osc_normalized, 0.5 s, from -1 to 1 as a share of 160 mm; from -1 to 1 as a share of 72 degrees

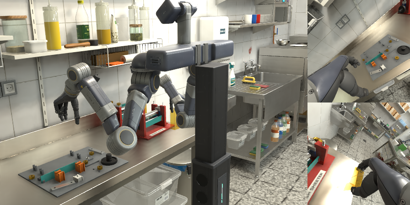R 387 -397 179, 3 -1 -100, -13 -99 0, 53, tips 15 13 125, 24 80 126, 7 81 125, -9 40 60, -21 39 54. L 285 463 360, -1 -1 -100, -100 0 1, 78, tips 15 0 124, 23 -93 126, 6 -93 125, -10 -40 66, -22 -39 60. Base. Camera -834 1202 768, 64 -72 -26, -75 -66 -3

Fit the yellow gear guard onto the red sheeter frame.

[0.302, -0.456, 0.061, -0.003, -0.043, 0.503, 0.21, 0.000, 0.000, 0.000, 0.000, 0.000, 0.000, 0.000, 0.000, 0.000, -0.003, 0.002, -0.019, -0.003, 0.004, -0.013, 0.002, -0.005, 0.001, 0.000, 0.000, 0.000, -0.62, 0.000, 0.000, 0.000, 0.000, 0.000, 0.000, 0.000, 0.000, 0.000, 0.000, 0.000, 0.000, 0.000, 0.000, 0.000, 0.000, 0.000, 0.000]
